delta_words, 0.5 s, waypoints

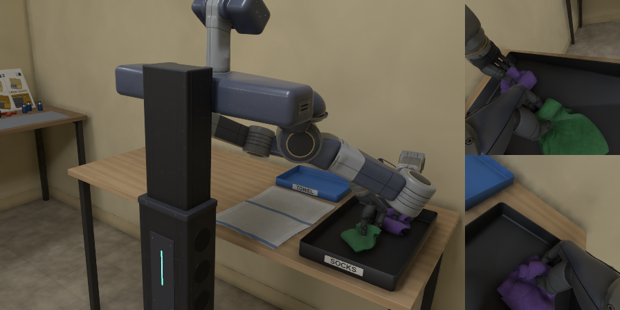R 578 629 1268, -20 97 -11, 61 21 77, 9, tips 13 31 125, 21 54 126, 4 55 127, -13 55 123, -30 56 111. L 449 629 1159, -17 97 -15, -93 -21 -30, 11, tips 16 -30 125, 22 -55 126, 3 -55 126, -14 -55 123, -30 -57 111. Base. Camera 661, 1 32 95, 100 -3 0

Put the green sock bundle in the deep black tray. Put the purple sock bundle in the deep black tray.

R right 4 down 1 away 5 tipaway 0 open 50t503475499i499527499m500525499r501525499l502527499 L right 6 down 1 away 3 tipaway 0 open 48t498523499i499474499m501474499r501474498l503474499 B500500500
